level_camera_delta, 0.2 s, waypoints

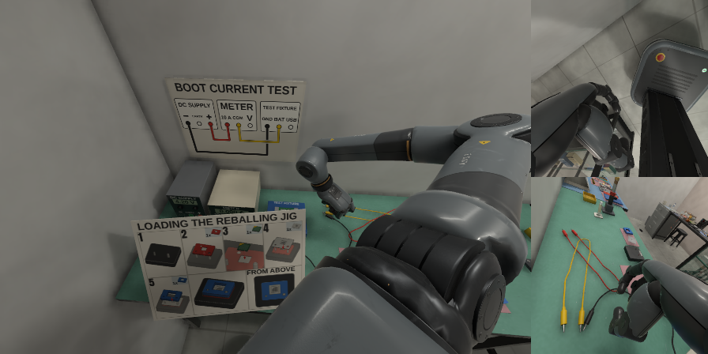R 242 559 413, 10 98 19, 78 4 -63, 11, tips 17 27 107, 26 66 109, 6 44 75, -13 41 66. L -200 721 -197, 92 39 -4, 38 -85 36, 29, tips 17 -15 108, 27 -77 109, 6 -44 75, -13 -40 67. Base. Head -43 45. Camera 1445, 0 70 71, 100 0 0

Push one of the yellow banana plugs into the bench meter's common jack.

R505513510503482497500t500500500i500500500m500500500r500499500 L500500500500500500501t500500500i500500500m500500500r500500500 B500500500 E501500
